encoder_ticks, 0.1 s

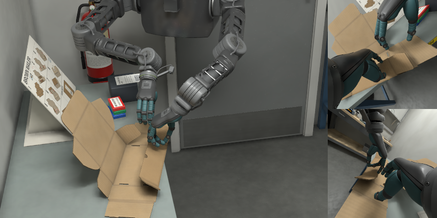R joints 80 13 -89 86 30 -67 74, 642 74 901, 27 4 -96, 95 17 28, 63, tips 15 8 125, 21 86 125, 4 85 125, -13 86 121. L joints 74 14 -51 32 85 -77 -64, 719 152 871, 0 1 -100, -29 96 1, 17, tips 16 -44 122, 22 -99 125, 4 -51 125, -12 -69 122. Torso joints 255. Base. Camera 2157 675 1897, -81 -29 -51, -31 95 -5
2961,2199,1039,3026,2395,1281,2884,63,15,8,125,21,86,125,4,85,125,-13,86,121,2892,2203,1472,2413,3010,1169,1315,17,16,-44,122,22,-99,125,4,-51,125,-12,-69,122,255,0,0,2048

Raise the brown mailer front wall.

2962,2199,1039,3026,2395,1280,2884,63,15,8,125,21,86,125,4,86,126,-13,86,121,2898,2212,1466,2431,2997,1158,1338,57,15,-8,125,21,-92,126,4,-81,128,-12,-84,123,254,0,0,2048
